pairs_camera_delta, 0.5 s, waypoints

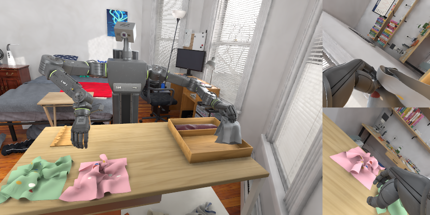R -327 154 696, -7 95 31, 26 32 -91, 32, tips 13 17 105, 18 62 105, 3 62 105, -11 62 103, -23 64 92. L 353 69 815, 34 88 -33, -20 41 89, 0, tips 14 -37 103, 19 -49 106, 8 -48 106, -11 -41 102, -23 -42 92. Base. Camera 499, 8 -93 -37

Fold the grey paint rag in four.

R: position x=+0 y=+0 z=+0 rotation rx=+0.0 ry=+0.0 rz=-0.1 grip=+1 thumb thumb_x=+0 thumb_y=+1 thumb_z=+0 index index_x=+0 index_y=+0 index_z=+0 middle middle_x=+0 middle_y=+0 middle_z=+0 ring ring_x=+0 ring_y=+0 ring_z=+0 little little_x=+0 little_y=+0 little_z=+0 | L: position x=+10 y=+2 z=+3 rotation rx=-1.3 ry=-2.4 rz=-1.8 thumb thumb_x=+5 thumb_y=-34 thumb_z=-23 index index_x=-3 index_y=+24 index_z=-12 middle middle_x=-3 middle_y=+14 middle_z=-7 ring ring_x=+0 ring_y=+0 ring_z=+0 little little_x=+0 little_y=+0 little_z=+0 | base forward=+0 left=+0 turn_left=+0.0
